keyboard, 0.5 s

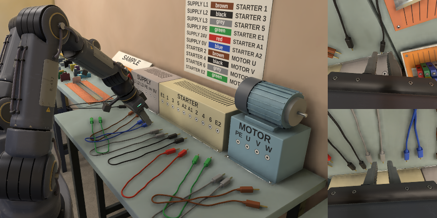R -67 463 990, 43 86 27, -52 0 85, 21. L -226 460 1350, 48 88 4, -9 0 100, 21. Base. Camera 526, 0 39 92, 100 0 0

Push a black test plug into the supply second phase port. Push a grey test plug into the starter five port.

R> d9 f17 w6 L> d8 f18 w1 l1
